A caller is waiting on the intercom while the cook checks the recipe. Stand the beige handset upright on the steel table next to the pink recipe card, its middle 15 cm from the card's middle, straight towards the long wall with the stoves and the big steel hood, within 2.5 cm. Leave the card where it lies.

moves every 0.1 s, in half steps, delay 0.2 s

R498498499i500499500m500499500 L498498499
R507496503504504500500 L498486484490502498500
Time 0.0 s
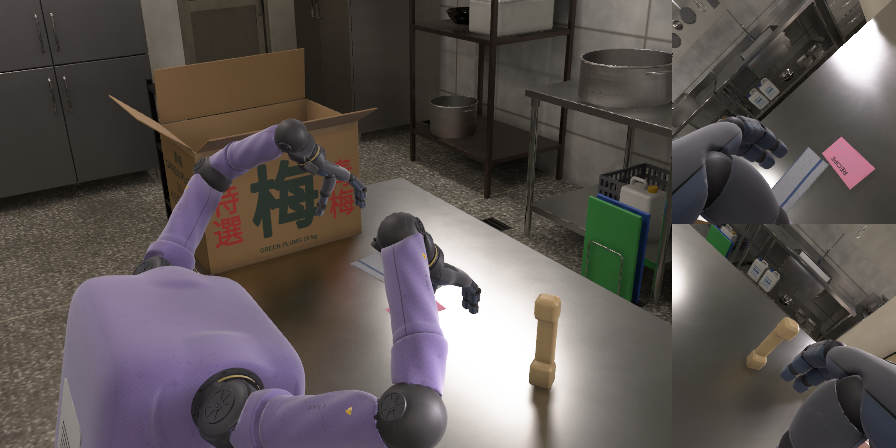C523 R539657514500600501588500547083t517489604i526592607m507592607e517648436 L492649618501600500411501454083t517511604i526408607m507408607e416639648

R522496510509510500500t500501500 L497468462475502498500
R532496512513516499500t500504501i500498500m500499500 L495456447466504498500
R534496513515518500500t500507502i500495501m500498501 L494452445465506500500
R534496513515518500500t500500501i500499500m500499500 L489452447464506502500
R531496514516518498500t500499500i500499500m500499500 L485450450462508501500
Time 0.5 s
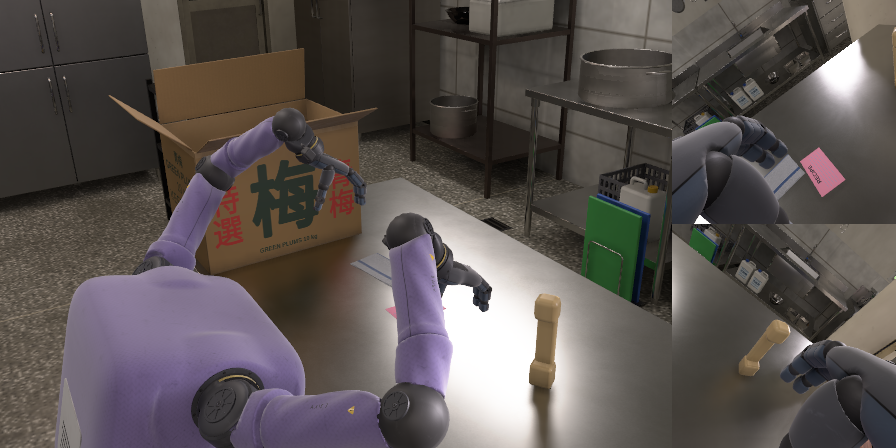C523 R544656516500600508592497539083t517491605i526590607m507590607e518649436 L491643610501598481410493457083t517511604i526408607m507408607e417638647

R529496513516518498500 L484450453464508502500
R527496512516520498500 L481450454463510503500
R527498512515520500500 L479450458465510504500e508494492
R527498512515518500500t500501500 L477450463465512504500
R526498511516518498500t500504501i500498500 L472448465465514504500
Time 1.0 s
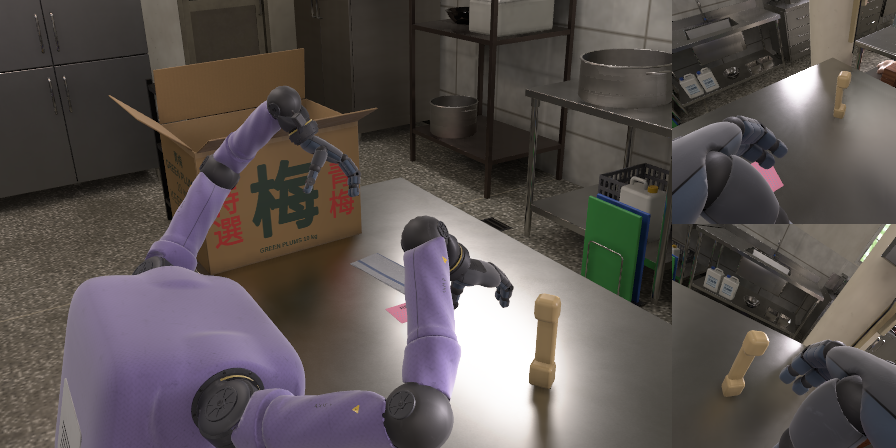C523 R553656520503597522597492521082t517492605i526589607m507589607e519651438 L487629596496586450408477469083t517511604i526408607m507408607e421636645

R526498511516518498500t500508502i500495500m500497500 L472450470466514507500
R525500513516518498500t500503501i500498500m500499500 L469450475467514510500
R526500511516520498500t500499500e505502509 L468450479467514510500
R525498513516520498500m500500499e504498511 L466450483468516508500
R523498512516518498500m500499500 L464450486468518508500
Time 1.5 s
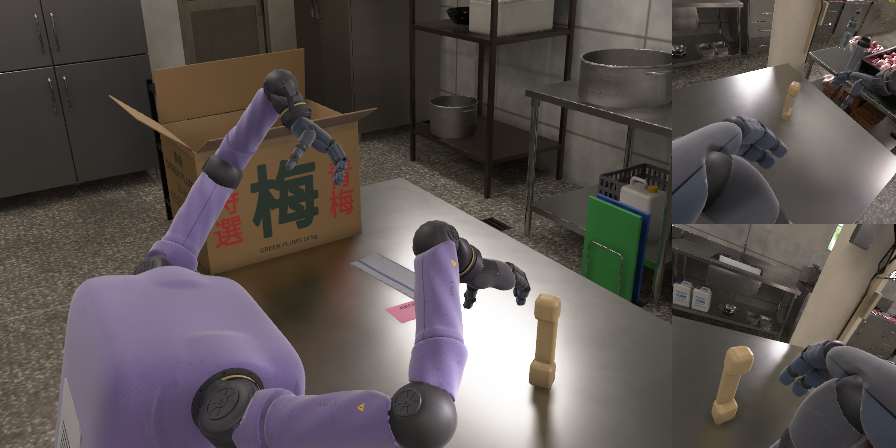C523 R561656524509593535599490503074t517497606i526586607m507586607e521652440 L480616587482566427407464490083t517511604i526408607m507408607e423636643

R523500512515518500500t500501500i500498500 L464450493469518510500
R525500513517518501500t500507501i500494500m500497500 L464452497469518510500
R525502513516518498500t500501500i500498500m500499500 L464454502471520511500
R525502513516518498500t500506501i500494500m500497500 L464454506471522511500
R524502515516518498500t500497499i500501500m500501500 L465454511472522509500
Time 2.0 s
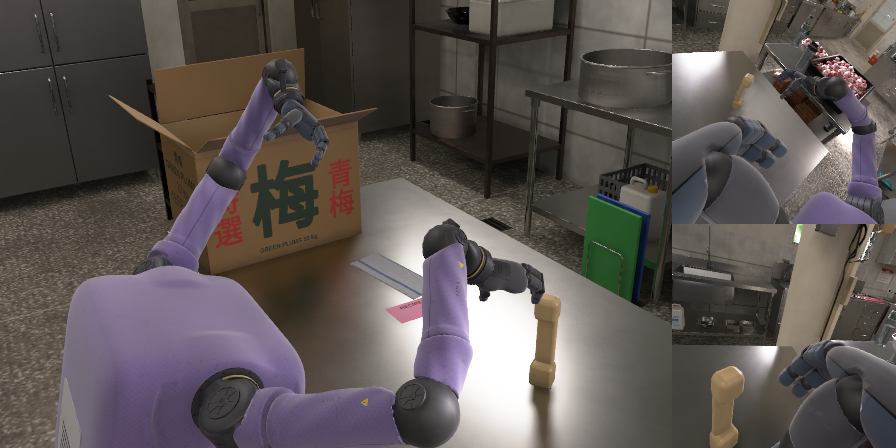C523 R569657528516587547598491484070t517498607i526584607m507584607e522652443 L470602585464540416411457517083t517511604i526408607m507408607e425637643

R524502515515520500500 L464458517472522509500e528518497
R526504516515520500500 L464460521474522510500e536524494
R528504517516518498500 L464462526474524510500e542526490
R528506517516518498500 L465464528474526510500e541526487
R529508519515518500500 L469468535475526511500e540524485
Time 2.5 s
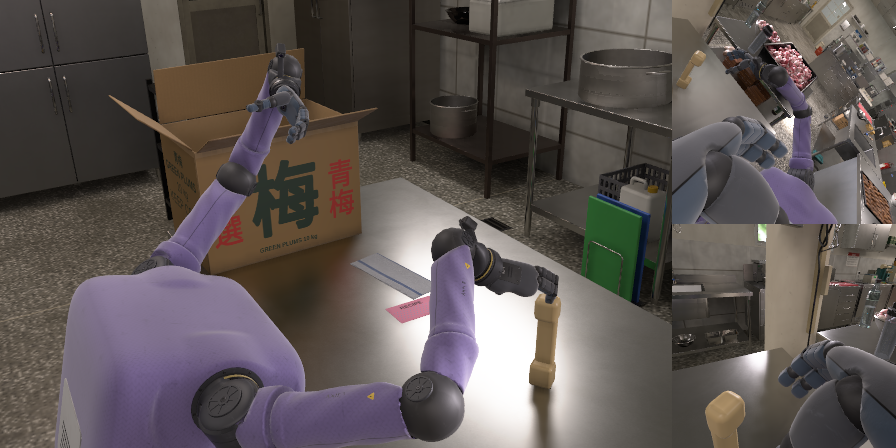C523 R576658532524580555594494467072t517497606i526584607m507584607e524654448 L461591589446517418421456543083t517511604i526408607m507408607e430640642

R526508520515518500500 L470470539475526511500e540522483
R524508520513516499500 L471472542476526509500e537522481
R517506512509510500500 L479482532482520505500e525512487
R506500505 L490490513492510503500e512504492
Le507504494
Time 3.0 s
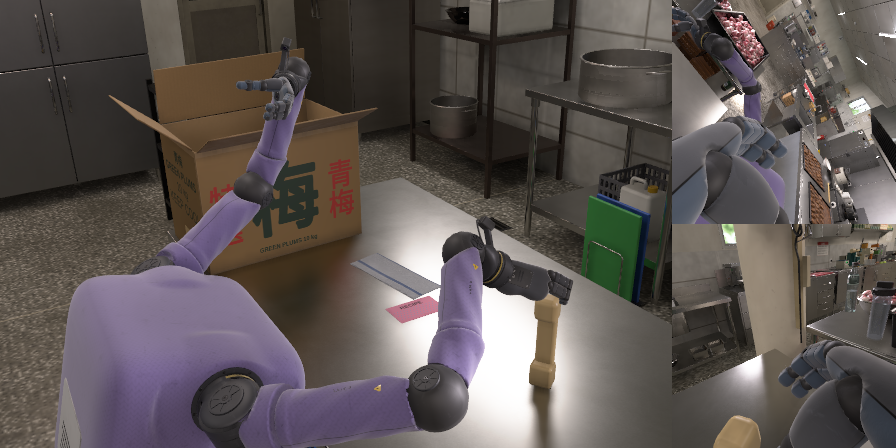C523 R584660537534572561587499451073t517496606i526585607m507585607e527655454 L453582599427493432439463570083t517511604i526408607m507408607e440646639

hold
hold
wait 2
L496498498
R495496498 L495496498
hold
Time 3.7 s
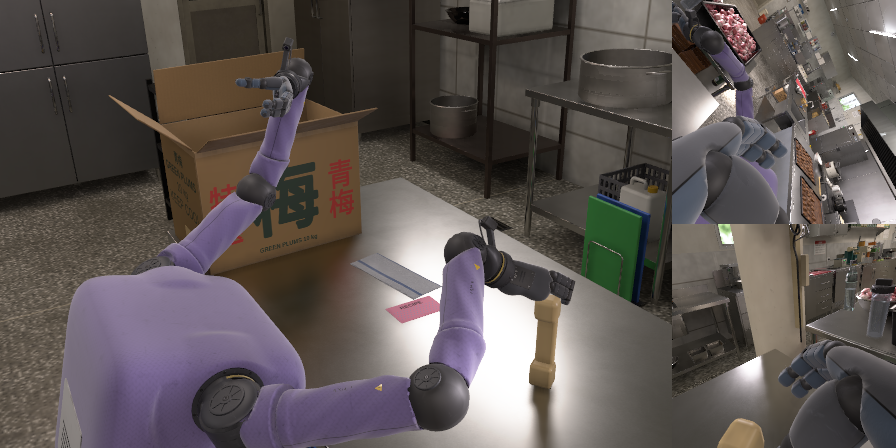C523 R586661538535571561587500450073t517496606i526585607m507585607e527656455 L452581601424489436442464574083t517511604i526408607m507408607e442647638

R496494498
L496498498
hold
R499502502
R507520514
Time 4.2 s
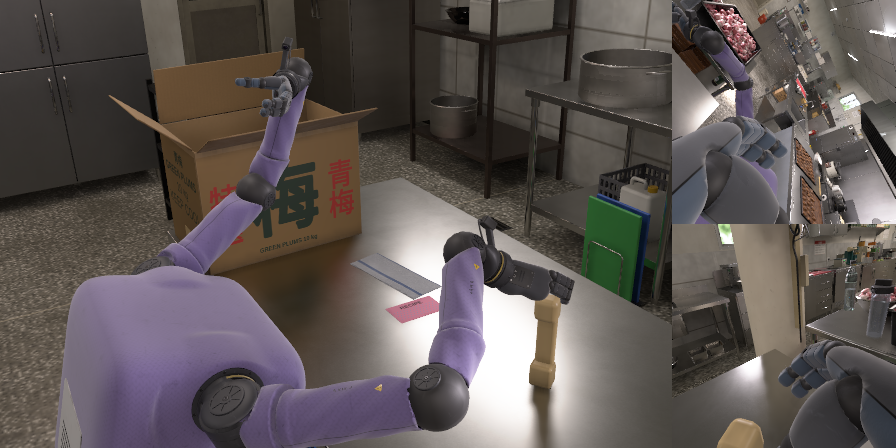C523 R585660538535571561587500450073t517496606i526585607m507585607e527656455 L451581601424489436442464574083t517511604i526408607m507408607e442647638

R515540526501500498500
R520552538e511520534
R522554540e511518540
R519544535e508514536
R512532527t500505500i500495500m500495500e506512531
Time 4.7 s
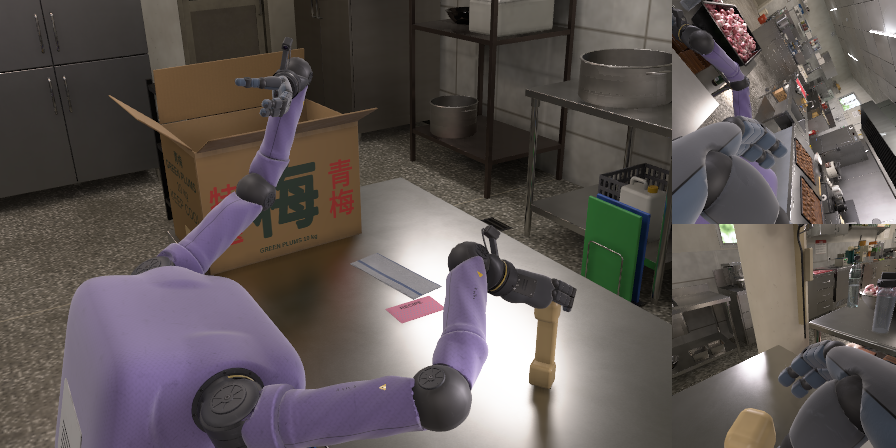C523 R589668543535571561587500450073t517496606i526585607m507585607e529659459 L451581601424489436442464574083t517511604i526408607m507408607e442647638

R506516516e505510524
R502506505e504512515
R499500502t500504500i500495500m500495500e502506510
Rt500505500i500495500m500495500
R498496499i500495500m500495500
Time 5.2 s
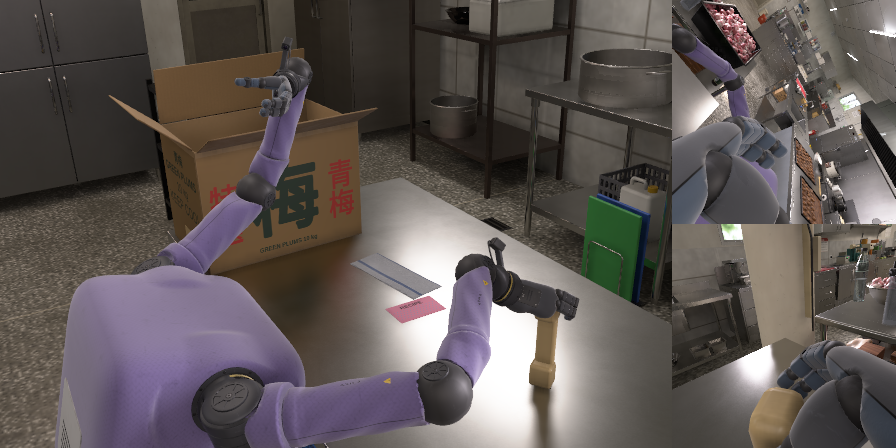C523 R593676549536570561587500450064t517501606i526580607m507580607e530661465 L451581601424489436442464574083t517511604i526408607m507408607e442647638

Rt500504500i500495500m500495500
R498498499t500504500i500495500m500495500
Rt500504500i500495500m500495500
Rt500504500i500495500m500495500 L496498498
R498498499t500504500i500495500m500495500
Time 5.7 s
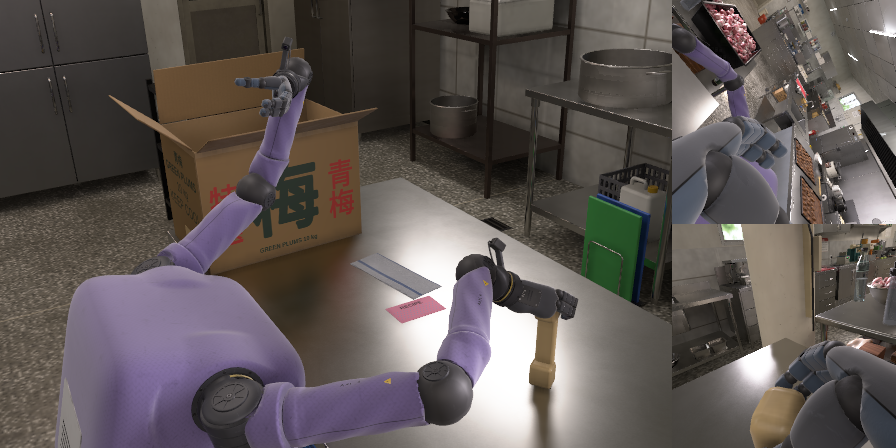C523 R593677550536570561587500450051t517506606i526573607m507573607e530661465 L451581601424489436442464574083t517511604i526408607m507408607e442647638

Rt500504500i500495500m500495500
Rt500500499i500499500m500499500
Rt501513499i500492498m500496499
Rt501525496i500485496m500492498
R496492500t502532493i500479493m500489497
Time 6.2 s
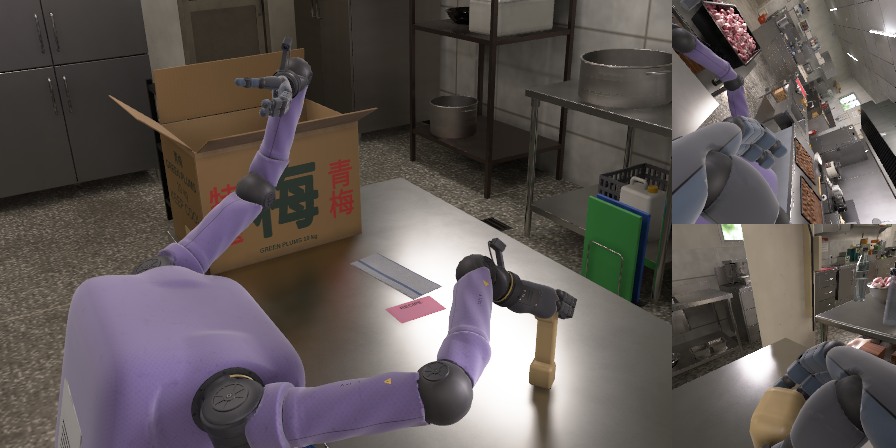C523 R593677550536570561587500450044t517509606i526568607m507568607e530662465 L451581601424489436442464574083t517511604i526408607m507408607e442647638

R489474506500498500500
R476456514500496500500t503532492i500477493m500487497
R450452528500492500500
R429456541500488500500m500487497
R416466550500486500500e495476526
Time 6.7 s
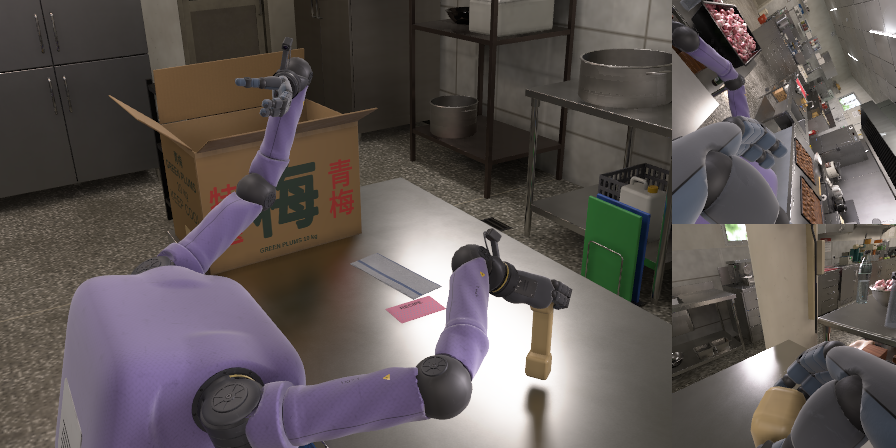C523 R589671552534571562588500452040t516511606i526567606m507567606e530660466 L451581601424489436442464574083t517511604i526408607m507408607e442647638

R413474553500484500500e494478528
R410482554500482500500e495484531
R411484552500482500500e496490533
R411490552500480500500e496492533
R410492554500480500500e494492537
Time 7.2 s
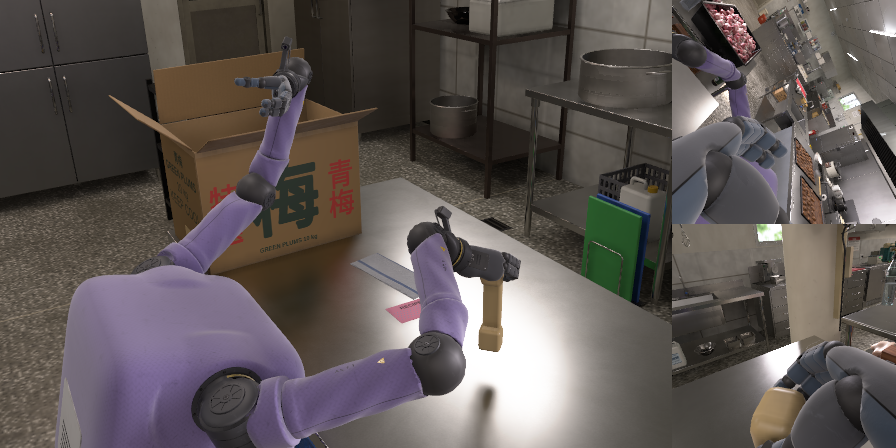C523 R566664567525571566594500465040t516511606i526566607m507566607e528654472 L451581601424489436442464574083t517511604i526408607m507408607e442647638

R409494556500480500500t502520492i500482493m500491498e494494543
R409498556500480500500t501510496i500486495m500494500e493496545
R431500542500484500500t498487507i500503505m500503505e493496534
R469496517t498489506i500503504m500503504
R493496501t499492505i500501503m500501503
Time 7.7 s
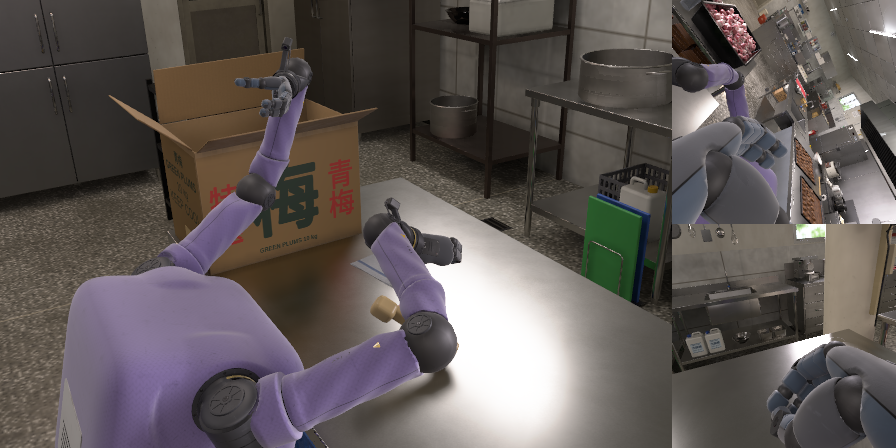C523 R543664582512571570599499483000t518540599i526547603m507547603e527651483 L451581601424489436442464574083t517511604i526408607m507408607e442647638

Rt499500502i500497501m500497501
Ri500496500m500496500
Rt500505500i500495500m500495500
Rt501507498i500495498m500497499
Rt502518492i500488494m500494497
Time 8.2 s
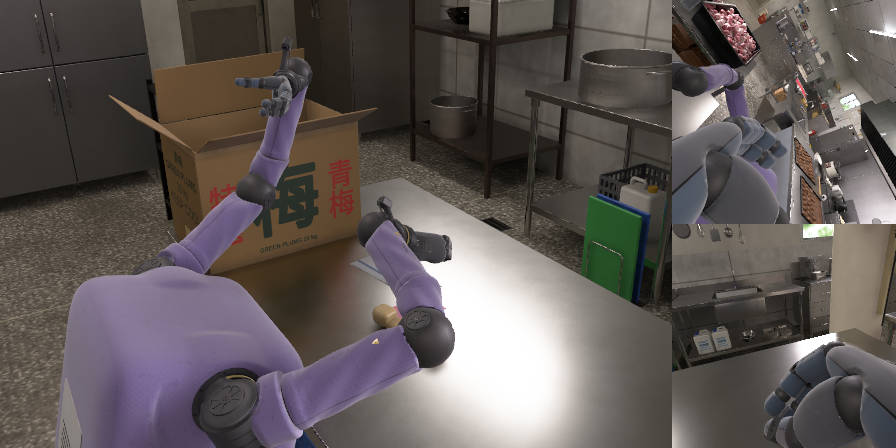C523 R541663584511571570599499485000t516533606i526547606m507547606e526650485 L451581601424489436442464574083t517511604i526408607m507408607e442647638

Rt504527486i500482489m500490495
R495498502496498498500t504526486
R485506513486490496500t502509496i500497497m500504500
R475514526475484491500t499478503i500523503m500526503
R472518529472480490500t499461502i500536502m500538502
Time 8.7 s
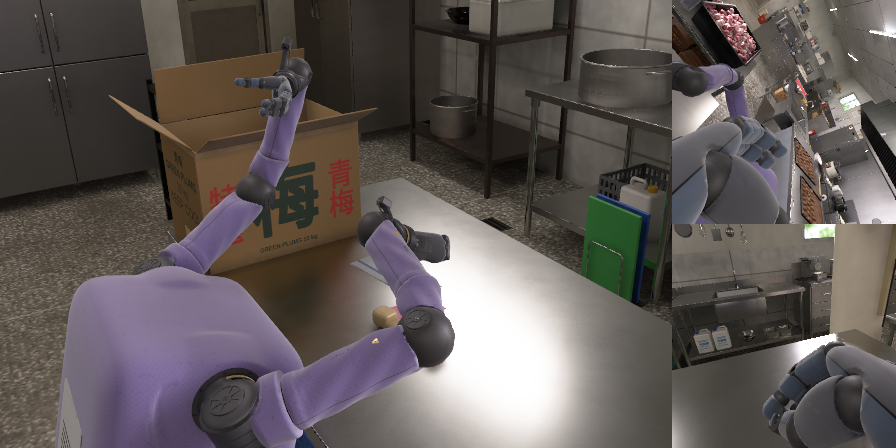C523 R540664584511572568599498486000t517540604i526543605m507543605e526650485 L451581601424489436442464574083t517511604i526408607m507408607e442647638

R473516527469478491500t499460502
R475516526469480491500t500473499i500520499
R475516526469480491500m500508499
R479516523469478491500t501496499i500503499m500503499
R479516522471478491500e482492536
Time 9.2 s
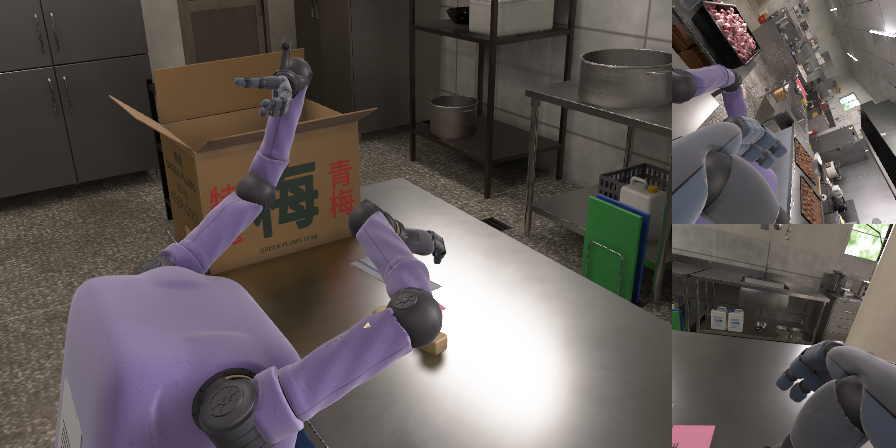C523 R533670592507588547599489507065t516500606i526580607m507580607e522648495 L451581601424489436442464574083t517511604i526408607m507408607e442647638

R479516522471480491500
R478516521470480489500
R479518522469480491500
R479518522469478491500
R479520522469478491500
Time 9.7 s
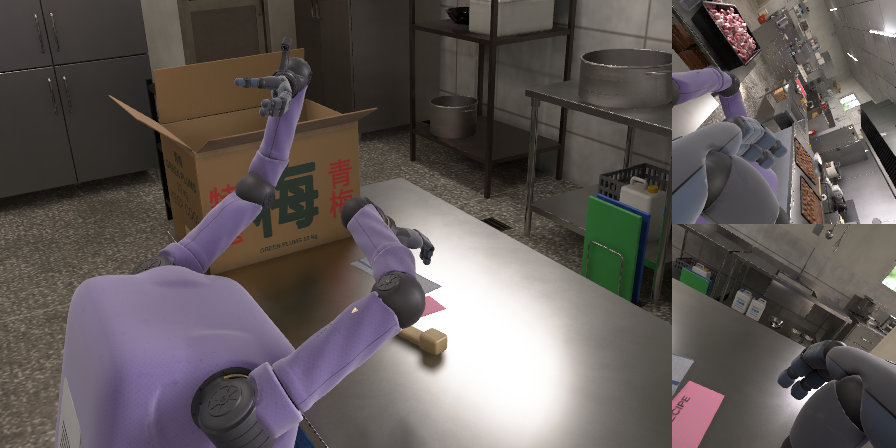C523 R528675598508597521594486530068t517498605i526582607m507582607e517646505 L451581601424489436442464574083t517511604i526408607m507408607e442647638

R480522520472480490500
R480524520471480491500
R478526519469478491500
R478528519470480489500e472524544
R481530518472480490500e473530547
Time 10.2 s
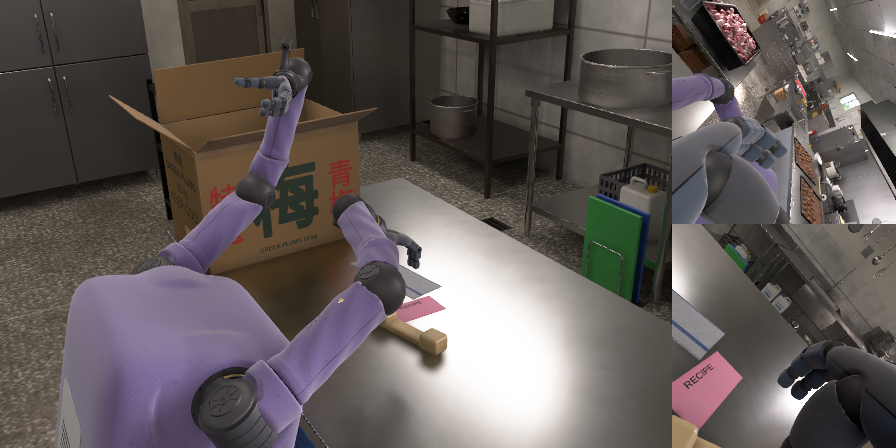C523 R523682604514599494585491552068t517498605i526582607m507582607e509647517 L451581601424489436442464574083t517511604i526408607m507408607e442647638

R484534517471480491500e471528540
R484534512475482493500e475530537
R489522506485488495500
hold
hold
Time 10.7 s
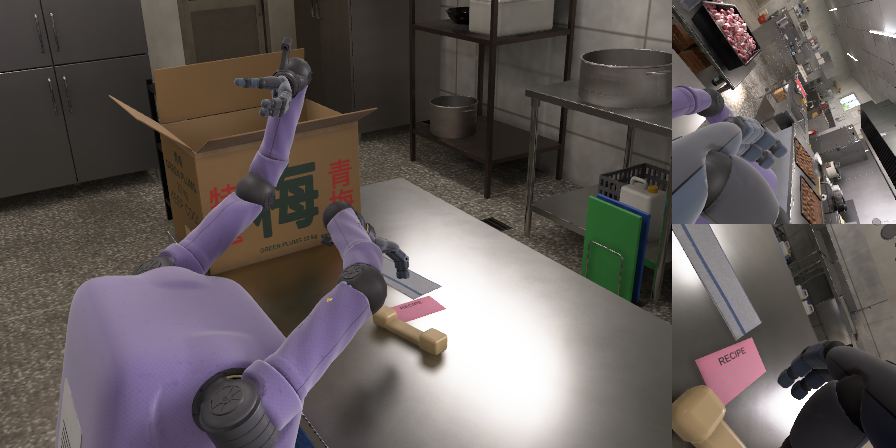C523 R519691608525593473574500568069t517498605i526582607m507582607e502653528 L451581602424489436442464574083t517511604i526408607m507408607e442647638

hold
hold
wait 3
R507518490t500502500i500499500
R511540485t500507501i500496500m500498500
R515558481t500503500m500496500e532546488
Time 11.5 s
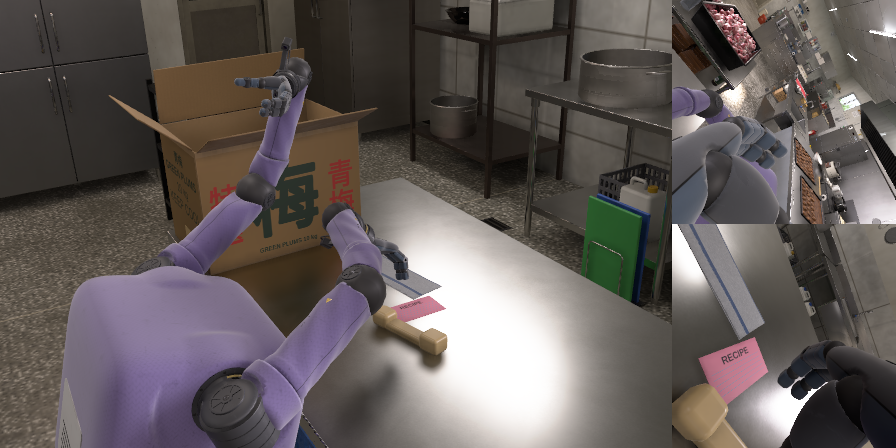C523 R519692608526593472573500568068t517498605i526582607m507582607e502654529 L451581602424489436442465574083t517511604i526408607m507408607e442647638

R516564479t500508501i500495500m500497500e534560487
R516562479503502499500t500501500m500497500e531554485
R515552481t500507500i500495500m500497500
R512544483500500500500t500500499i500497500m500497500e517538490
R508536486t500507500i500493500m500496500e513540490
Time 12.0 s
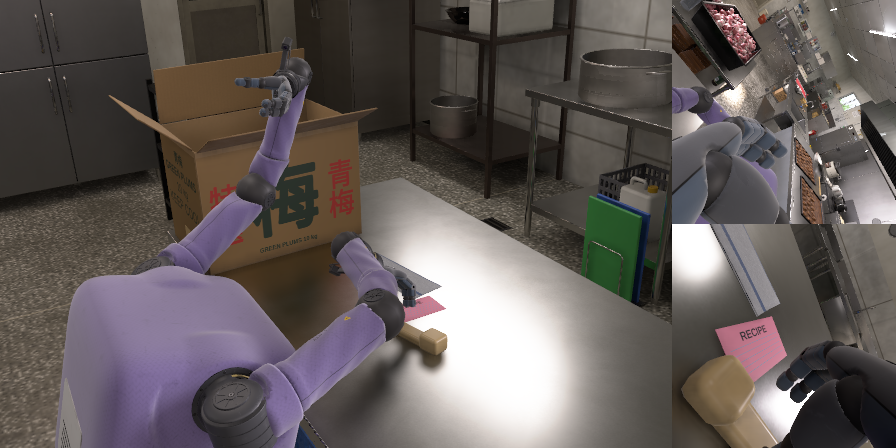C523 R524708603526593473574499568057t517505606i526577607m507577607e509664525 L451581601424489436442464574083t517511604i526408607m507408607e442647638

R507526490t500498500i500499500m500499500e510534493
R504518491i500501500m500501500e507522494
R502510495i500502500m500502500e503512499
R500500496e500504500
hold
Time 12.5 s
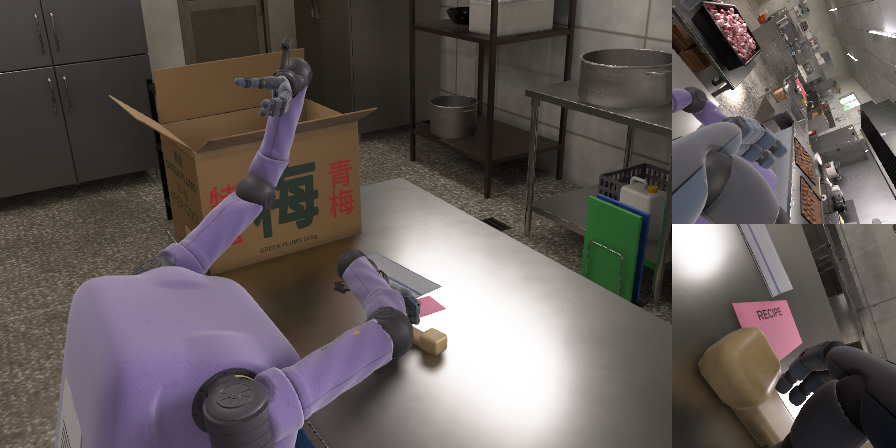C523 R526717601526593473574500568053t517507606i526575607m507575607e513672522 L451581602424489436442465574083t517511604i526408607m507408607e442647638

Rt500504500i500495500m500495500
hold
Ri500495500m500495500
Rt500504500i500495500m500495500
Ri500495500m500495500
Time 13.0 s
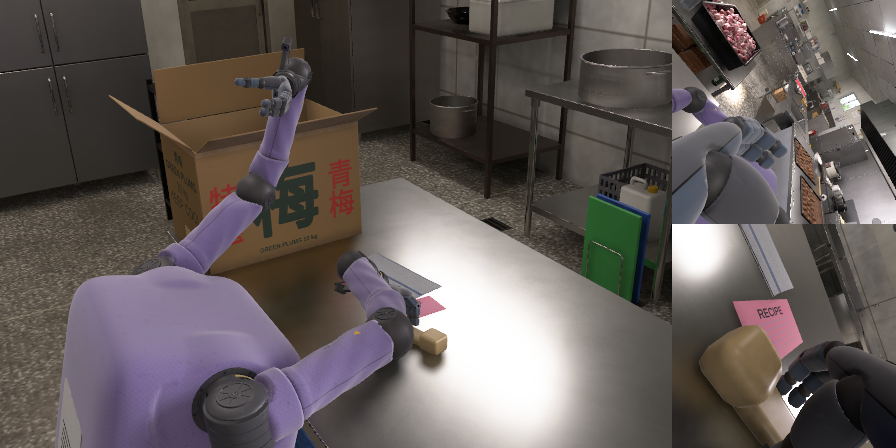C523 R526717601526593472574500568047t517509606i526571607m507571607e513672522 L451581601424489436442464574083t517511604i526408607m507408607e442647638

Rt500503500i500495500m500495500
Rt499503500i500495500m500495500
Rt499504500i500495500m500495500
Rt500504500i500495500m500495500
Rt500505499i500496499m500498499
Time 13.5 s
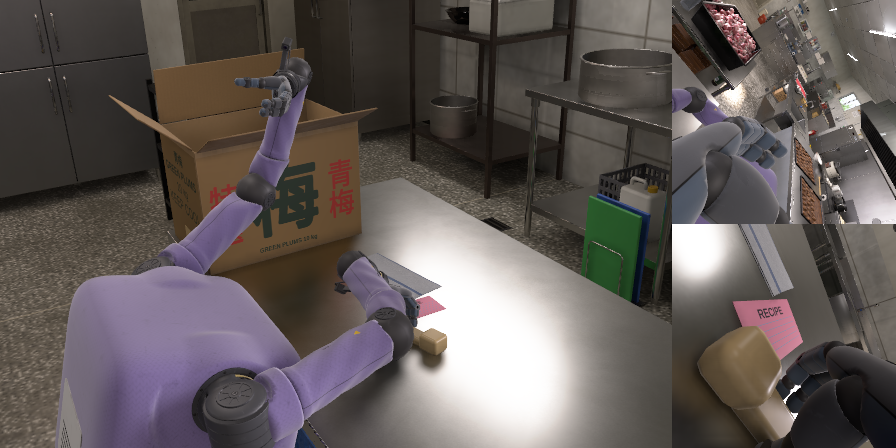C523 R526717601526593472574500568037t517512606i526564607m507564607e513672522 L451581602424489436442464574083t517511604i526408607m507408607e442647638

Rt501517496i500489496m500494498
Rt502529492i500482493m500491497
Rt503531491i500480492m500489497
Rt503532490i500478491m500487496
hold
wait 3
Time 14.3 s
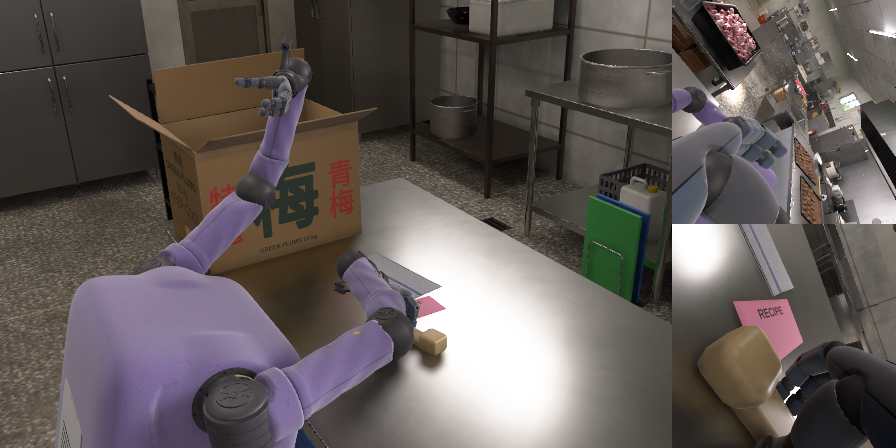C523 R526717601526593473574500568032t517515605i526562606m507562606e513672522 L451581602424489436442464574083t517511604i526408607m507408607e442647638

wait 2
R499474497502500501500
R499452497505502502500
R497442497516504509500
R495442496528508515500
R496446494532510516500
R495450496532510516500e521494468
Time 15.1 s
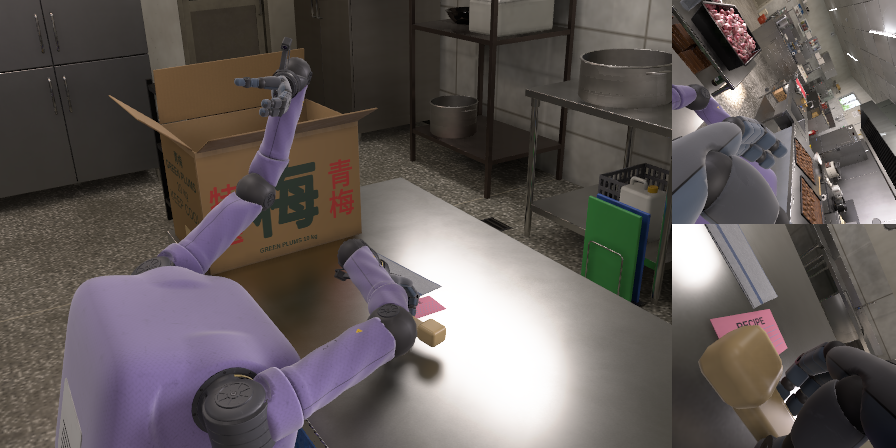C523 R526708601521596480575497566032t517515605i526562606m507562606e514670520 L451581602424489436442465574083t517511604i526408607m507408607e442647638

R495454498531508518500e520496470
R493454497531508518500
R491458496531510518500
R490460498534510517500
R488462497534510517500
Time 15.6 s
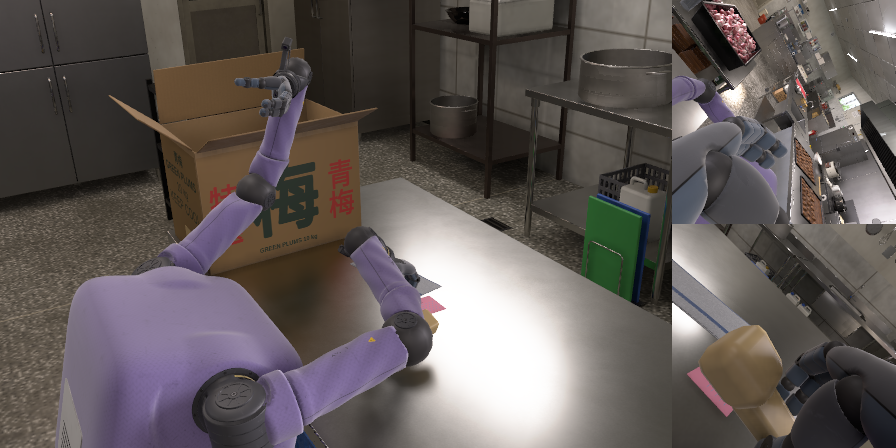C523 R524697601506600506581492558032t517515605i526562606m507562606e520668512 L451581602424489436442464574083t517511604i526408607m507408607e442647638

R488462497532510516500
R486464498531508518500
R485466500531508518500
R482468501532510516500e507516484
R479468502532510516500
